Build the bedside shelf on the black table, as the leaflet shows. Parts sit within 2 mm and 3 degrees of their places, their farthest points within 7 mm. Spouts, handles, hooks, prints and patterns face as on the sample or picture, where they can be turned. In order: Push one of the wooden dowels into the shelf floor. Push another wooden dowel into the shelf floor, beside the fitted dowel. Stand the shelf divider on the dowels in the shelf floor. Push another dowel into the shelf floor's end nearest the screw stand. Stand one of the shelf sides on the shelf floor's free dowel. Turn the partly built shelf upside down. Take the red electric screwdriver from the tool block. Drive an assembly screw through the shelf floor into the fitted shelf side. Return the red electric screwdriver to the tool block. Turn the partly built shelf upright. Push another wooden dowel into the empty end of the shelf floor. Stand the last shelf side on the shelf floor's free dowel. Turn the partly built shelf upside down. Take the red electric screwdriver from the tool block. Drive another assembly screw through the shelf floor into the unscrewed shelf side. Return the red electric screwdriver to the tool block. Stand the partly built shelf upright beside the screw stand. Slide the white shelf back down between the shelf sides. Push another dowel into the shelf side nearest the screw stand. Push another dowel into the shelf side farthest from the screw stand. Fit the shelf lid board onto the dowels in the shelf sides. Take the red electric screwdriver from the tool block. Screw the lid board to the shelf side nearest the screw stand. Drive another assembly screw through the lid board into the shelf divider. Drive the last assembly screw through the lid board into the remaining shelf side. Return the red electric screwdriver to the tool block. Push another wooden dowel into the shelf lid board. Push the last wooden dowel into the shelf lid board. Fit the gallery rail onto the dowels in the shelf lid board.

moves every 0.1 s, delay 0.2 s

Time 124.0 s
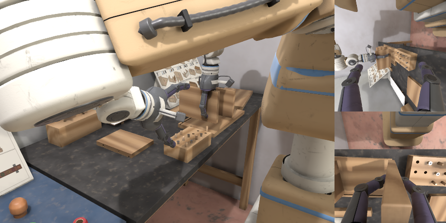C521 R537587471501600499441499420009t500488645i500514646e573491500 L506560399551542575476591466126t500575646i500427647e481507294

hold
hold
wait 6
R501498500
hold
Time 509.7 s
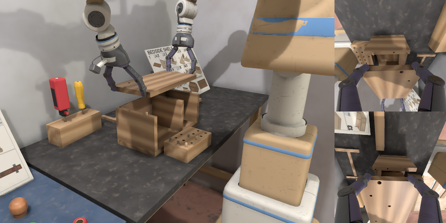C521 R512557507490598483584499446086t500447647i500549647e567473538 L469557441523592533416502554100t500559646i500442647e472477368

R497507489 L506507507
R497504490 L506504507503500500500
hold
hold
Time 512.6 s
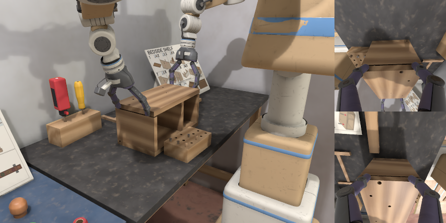C521 R516569504490598485583500445088t500446646i500550647e567480538 L472570438523591534416500555100t500558646i500441646e473484367

Lt500498500
R496500491 Li500507502
hold
hold
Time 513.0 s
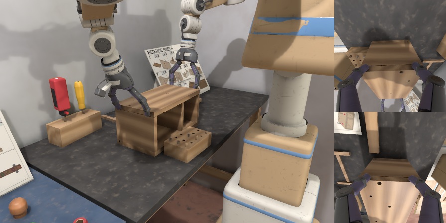C521 R515570505489598485583501445089t500446646i500552647e567481538 L472570438523591534417500555100t500559646i500442647e473484367

hold
hold
Lt500497500i500507502
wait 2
L506499508
R497499492
R497499492499500501500 L505499506i500507501
R498499493 L505499505t500498501
R499499495 L504499503501500500500
R500499496499500501500 L502498501
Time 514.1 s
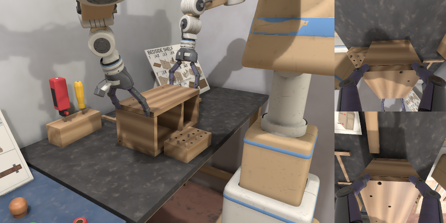C521 R515570505490598486583501445090t500446646i500552647e567481538 L472570438523591534417500555100t500558646i500442647e473484367

R501499498 L501498499
R502498500 L499498497500500500500
R504497502500500500500 L498496494i500501500
R505496504 L498493493t500501500i500496499
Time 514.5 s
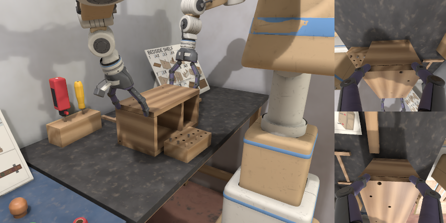C521 R516570505489598485583501445093t500444646i500554647e568481538 L472570438523591535417500555093t500557646i500447648e473484366

R505492505 L499486495499500501500t500502500i500494499
R505487504t500499500i500503500 L502480497497500502500t500496500i500502499
R505481499502500498500 L509477501491500505500t500487499i500510499
R505478491505500496500t500508500i500495500 L516476505486500509500t500486500
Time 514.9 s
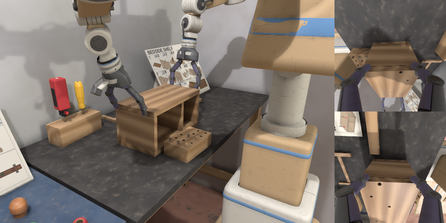C521 R517568506489598485583501445097t500443646i500556647e569479540 L470567436523591534417500555096t500558647i500445647e473481364

R504479483507500495500t500514500i500488500e481480477 L521481509482500512500i500512500e498477545
R504485479508500494500t500512500e478478470 L522489509481501513500t500496500i500512500e501474557
R504491480508500495500t500507500i500488500e479483468 L519494507484501512500t500498500i500512501e506476554
R504496485506501496500i500488500e485491474 L513498504489500508500t500496500i500512500e507482540
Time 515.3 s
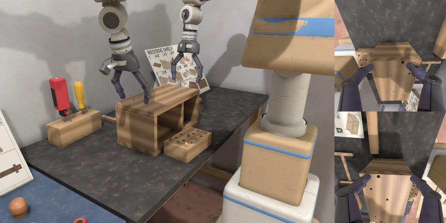C521 R518560502495600492583500445082t500452646i500550647e563471532 L476559437510598514417500555070t500544646i500457646e472472380

R503499491504501497500t500502500i500488500e490496483 L508500502493500504500t500493500i500512500e506490526
Rt500505500i500488500 Lt500489500i500512500
R501499499t500508500i500488500 Lt500488500i500512500
Rt500511500i500488500 Lt500488500i500505500
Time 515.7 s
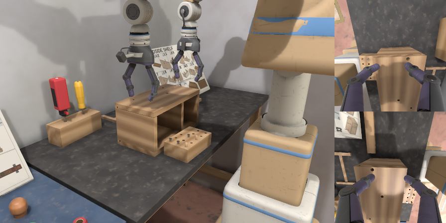C521 R519559496500600500583500444064t500457646i500537647e559468525 L480559439500600500417500555051t500538646i500471647e474467391

Rt500512500i500488500 Lt500487500i500506500
Rt500512500i500493500 Lt500495499i500507498
R502499501t500512500i500495500 L503499500t500482493i500530487
R502500502t500503499i500494498 L504499501t500494498i500508497
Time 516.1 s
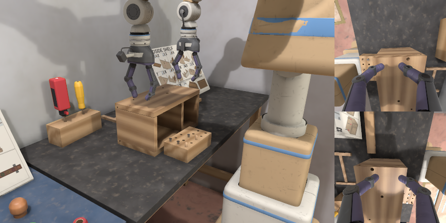C521 R519558496500600500583500444035t500471646i500522647e559468525 L480559439500600500417500556024t500522646i500481647e474467391

Rt500516494i500473489 Lt500480493i500523489
Rt500504499i500495499 Lt500505504i500485507
Rt500521492i500475488 Li500485506
Rt500497503i500512505
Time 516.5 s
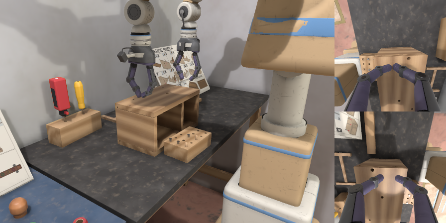C521 R519559497500600500583500444009t500483643i500508642e559468525 L481559439500600500417500556000t500510642i500498640e474467391

R502499500 L501499500t500504501
R502501500i500515506 L501501500
R502504500e499499498 L501504500e501500504
R502507501e499499498 L501506501
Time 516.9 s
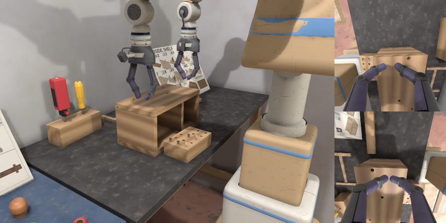C521 R519559497500600500583500444013t500483645i500513645e559468525 L481559439500600500417500556019t500518646i500482646e474467391

R501508501e498503497 L501508501
R501509500e498505499 L501509500
R501509500 L501509500
R502509500 L501509500
